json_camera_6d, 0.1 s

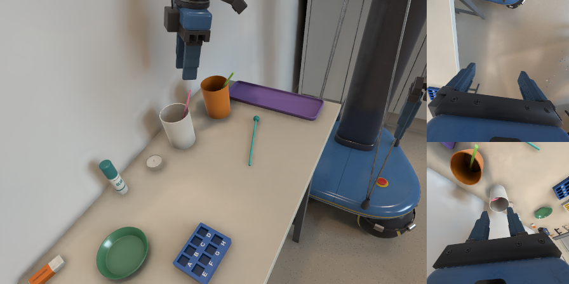R -56 -154 573, -14 75 64, 35 64 -68, 40. L 337 -7 408, 14 68 72, 85 29 -44, 94. Camera 1294, -14 -68 -72
{"right": {"position": [-0.056, -0.154, 0.573], "rotation": [0.926, -0.127, 0.355, 0.349, 0.644, -0.680], "gripper": 0.040}, "left": {"position": [0.337, -0.007, 0.408], "rotation": [0.507, -0.675, 0.536, 0.851, 0.290, -0.438], "gripper": 0.094}}

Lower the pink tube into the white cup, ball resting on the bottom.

{"right": {"position": [-0.057, -0.168, 0.558], "rotation": [0.926, -0.130, 0.353, 0.350, 0.646, -0.678], "gripper": 0.040}, "left": {"position": [0.337, -0.007, 0.408], "rotation": [0.507, -0.675, 0.536, 0.851, 0.290, -0.438], "gripper": 0.094}}
